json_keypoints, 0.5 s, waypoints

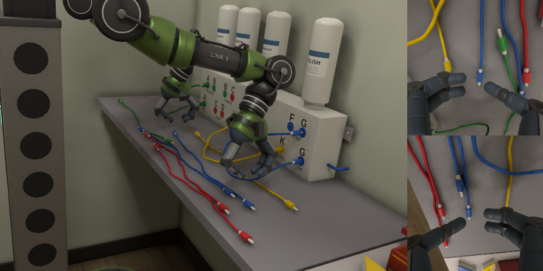R 299 -324 60, 8 -15 -99, 99 8 7, 26, tips 0 -22 129, 12 21 130, -12 21 131. L 315 105 51, 17 8 -98, -96 24 -15, 26, tips 0 22 130, 12 -21 130, -12 -21 130. Base. Camera -187 -975 436, 46 82 -34, 89 -46 9
{"right": {"points": [290.0, -306.4, 178.5, 276.3, -326.1, 58.7, 322.3, -322.6, 61.8], "thumb": [0.0, -22.3, 129.4], "index": [11.5, 20.9, 130.4], "middle": [-11.5, 21.1, 130.5]}, "left": {"points": [294.4, 96.2, 168.8, 292.5, 110.9, 47.5, 337.0, 100.0, 54.3], "thumb": [0.0, 22.1, 129.7], "index": [11.5, -21.2, 130.5], "middle": [-11.5, -21.4, 130.3]}, "base": [0.0, 0.0, 0.000]}

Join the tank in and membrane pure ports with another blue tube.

{"right": {"points": [285.6, -318.5, 167.3, 267.1, -333.0, 47.3, 313.4, -333.4, 49.2], "thumb": [0.0, -22.6, 129.6], "index": [11.5, 21.8, 130.4], "middle": [-11.5, 21.7, 130.5]}, "left": {"points": [292.1, 96.5, 166.9, 288.6, 111.8, 45.7, 333.8, 102.7, 52.2], "thumb": [0.0, 22.9, 129.9], "index": [11.5, -21.5, 130.5], "middle": [-11.5, -21.7, 130.9]}, "base": [0.1, 0.5, 0.000]}
